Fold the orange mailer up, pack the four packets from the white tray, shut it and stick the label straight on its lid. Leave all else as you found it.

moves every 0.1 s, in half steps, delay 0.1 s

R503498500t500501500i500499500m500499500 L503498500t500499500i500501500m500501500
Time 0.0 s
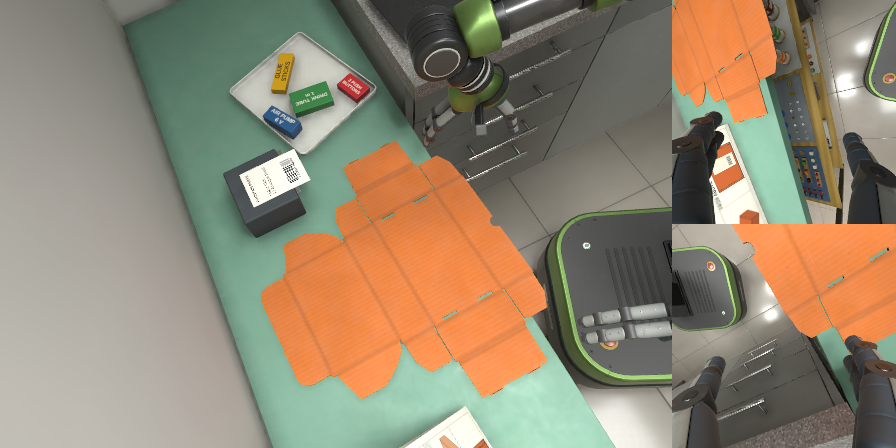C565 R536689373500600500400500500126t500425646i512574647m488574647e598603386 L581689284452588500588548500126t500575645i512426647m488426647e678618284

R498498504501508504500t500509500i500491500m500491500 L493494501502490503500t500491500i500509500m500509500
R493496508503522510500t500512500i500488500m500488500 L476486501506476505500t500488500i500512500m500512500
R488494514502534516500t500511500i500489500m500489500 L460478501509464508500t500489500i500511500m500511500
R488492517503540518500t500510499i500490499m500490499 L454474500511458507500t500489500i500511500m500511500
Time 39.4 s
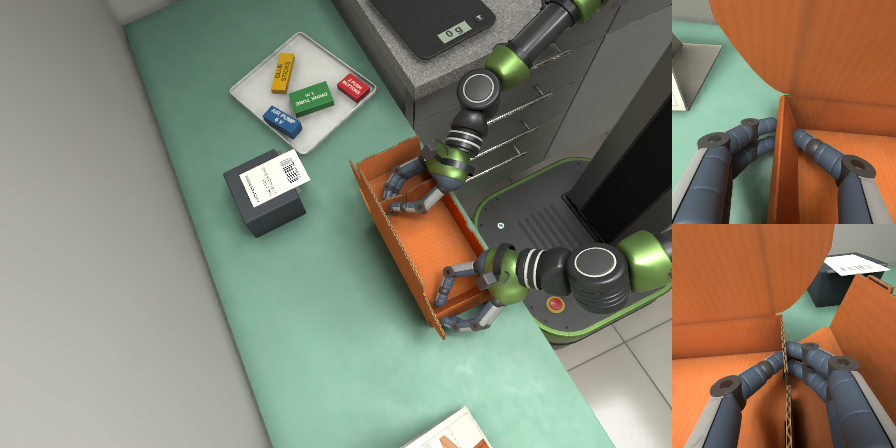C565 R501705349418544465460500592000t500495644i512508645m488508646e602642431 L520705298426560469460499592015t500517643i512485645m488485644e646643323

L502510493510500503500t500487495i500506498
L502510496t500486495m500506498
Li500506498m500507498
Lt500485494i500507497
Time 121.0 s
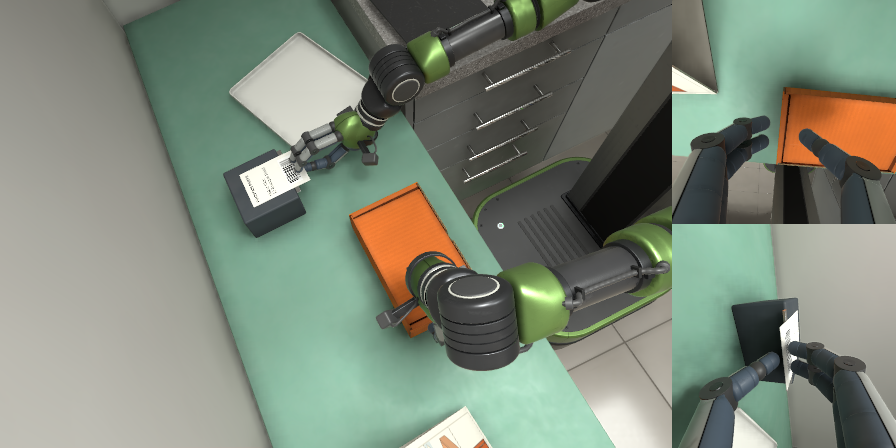C565 R460696367412524460478403490011t500486645i512513646m488514646e584645419 L512681294500600500459500591032t500525645i512476647m488476647e600638307

Ri500496500m500496500
Rt500504500i500495500m500495500
Rt500506500i500495500m500495500
Ri500495500m500495500
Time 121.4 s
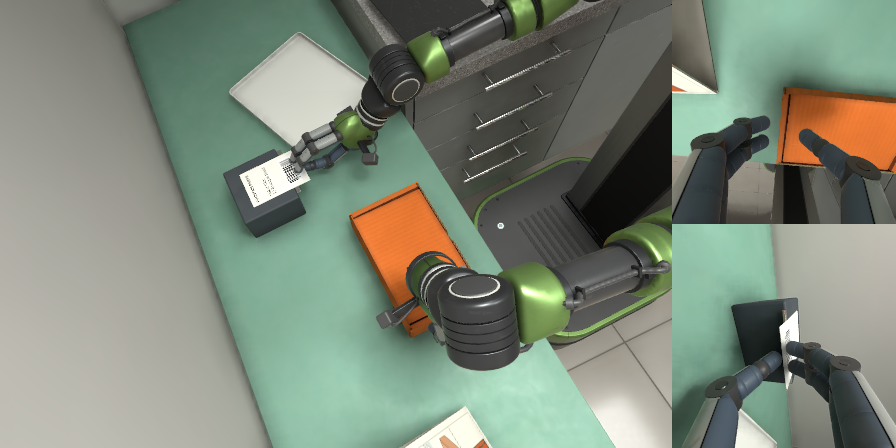C565 R460696367412524460478403490004t500489646i512510647m488511646e584645418 L512682294500600500459500591032t500525645i512476647m488476647e600638307

R503494500t500504500i500501500m500495500
R499464498t500510495i500492496m500492496
R498428497t500520487i500483491m500484491
R503390490t500527481i500477487m500478487
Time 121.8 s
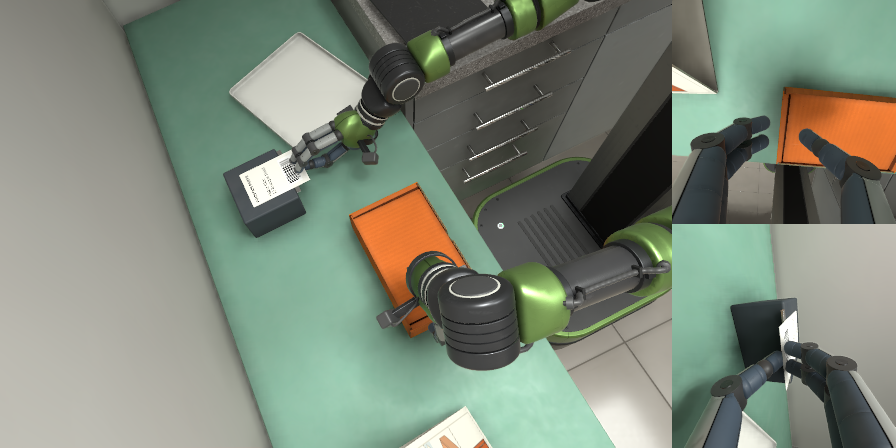C565 R460694367412524460478403490000t500493646i512508647m488508647e584645419 L512681294500600500459500591032t500525645i512476647m488476647e600638307

R512376486t500525483i500478488
R516404488i500477488
R509446493
hold
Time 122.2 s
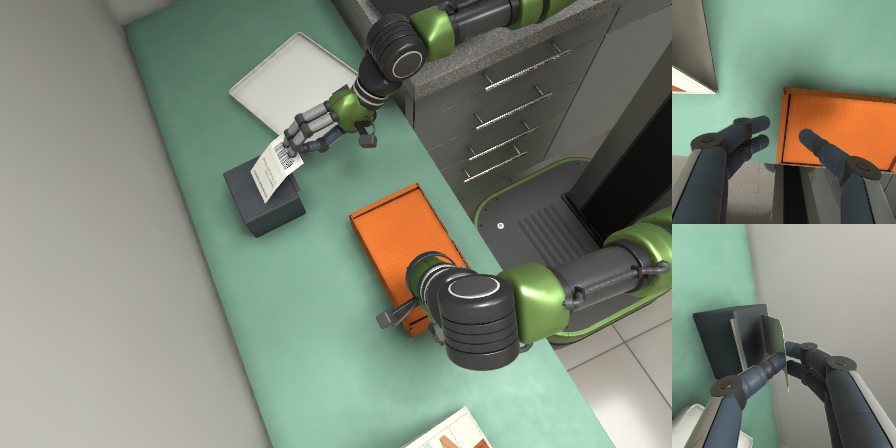C565 R461677365412525460478403490000t500496644i512507646m488506646e586645419 L512681294500600500459500591032t500525645i512476647m488476647e600638307

R500494500
hold
hold
hold
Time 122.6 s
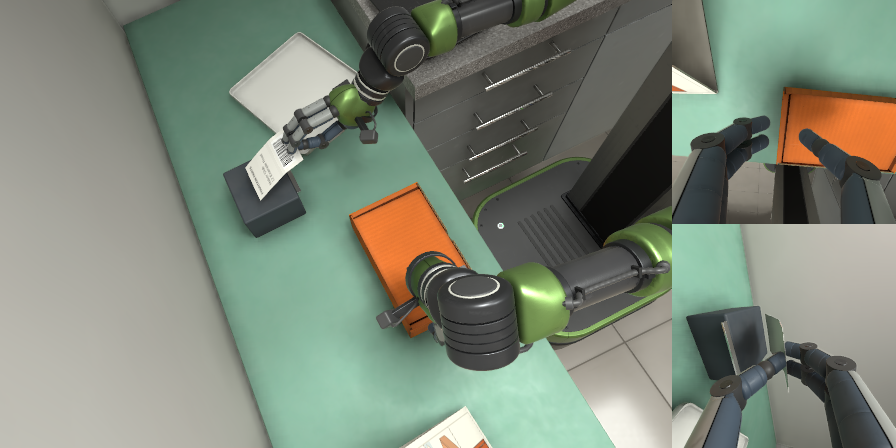C565 R461674365412525460478403490000t500496644i512507646m488506646e586645419 L512682294500600500459500591032t500525645i512476647m488476647e600638307

hold
R503498500
R503498500
hold
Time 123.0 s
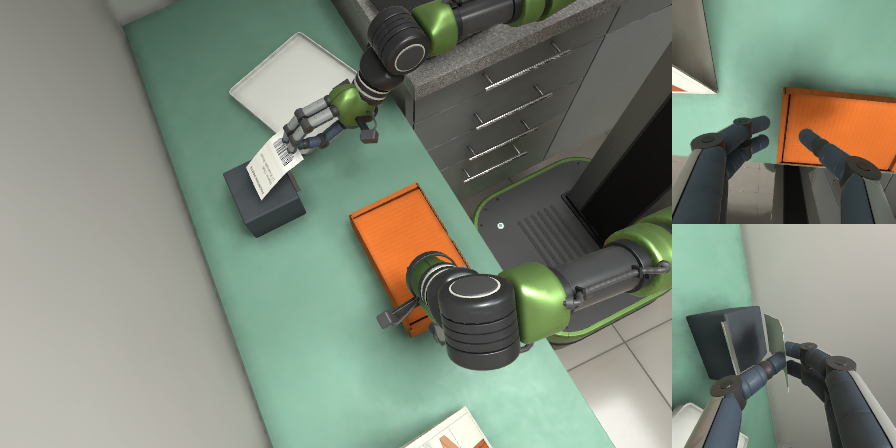C565 R461674365412524460478403490000t500496644i512507646m488506646e586645419 L512682294500600500459500591032t500525645i512476647m488476647e600638307

hold
R545498490
R588498483
R622498474
R633496473
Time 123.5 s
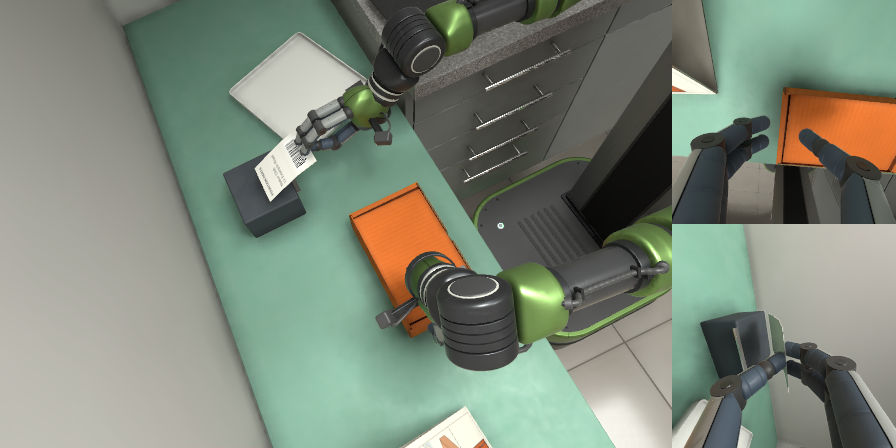C565 R469674363412525460478403490000t500496644i512507646m488506646e590644421 L512682294500600500459500591032t500525645i512476647m488476647e600638307

R635496472
R632498471t500523485m500478488
R622498464498500501500
R611500457
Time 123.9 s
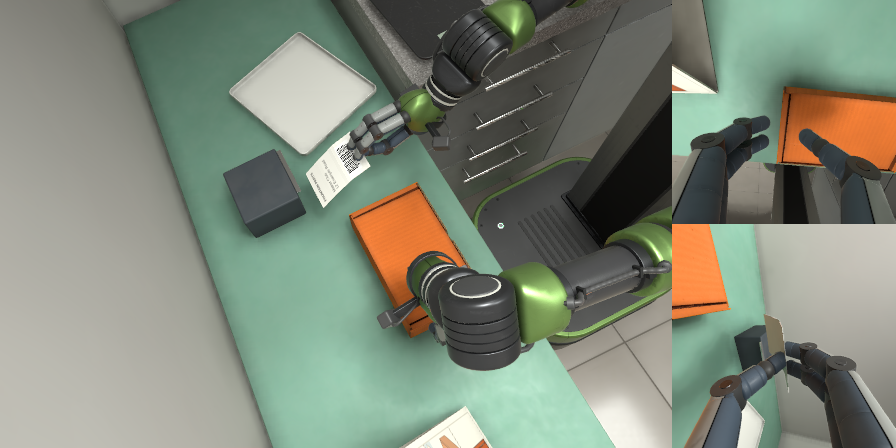C565 R491674358412525460478403490000t500495644i512507646m488506646e602642432 L513681294500600500459500591032t500525645i512476647m488476647e600638307

R594502438
R576506421500500500500
R560510401
R550512385
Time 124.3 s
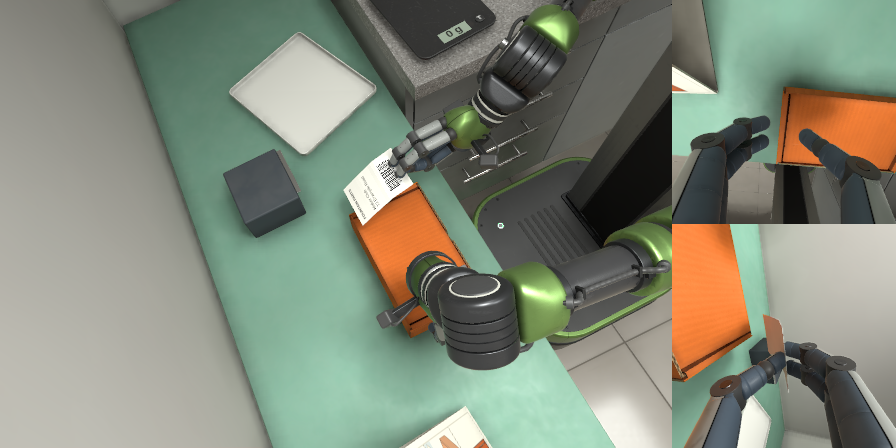C565 R506675348411524461478403490000t500495644i512507646m488506646e601641440 L512681294500600500459500591032t500525645i512476647m488476647e600638307

R546512376
R543514379
R536524416502500493500
R528534458506500488500
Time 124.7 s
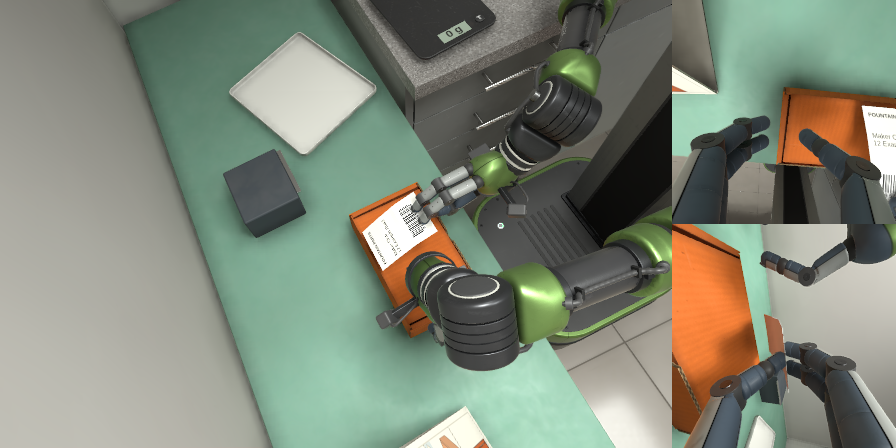C565 R513677328411524461478403490000t500495644i512506646m488506646e591644431 L512682294500600500459500591032t500525645i512476647m488476647e600638307

R521540491508500478500
R518540507512498470500 L500500510
R516536508516498462500 L484508545
R513536507518500458500 L466518584
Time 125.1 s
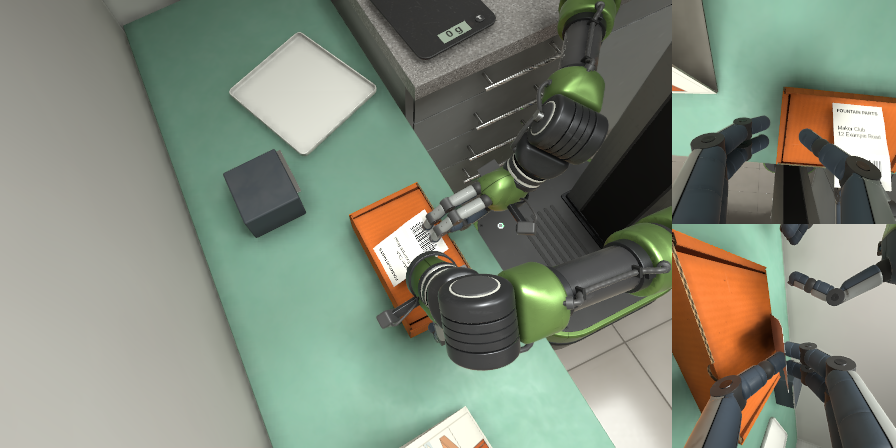C565 R517684326415537463466407485000t500495644i512506646m488506646e588644425 L512682294500600500459500591032t500525645i512476647m488476647e600638307

R511538504519500455500 L452524615
R507536502518500458500 L450528625
R504526502514500469500 L461534603
L475540575
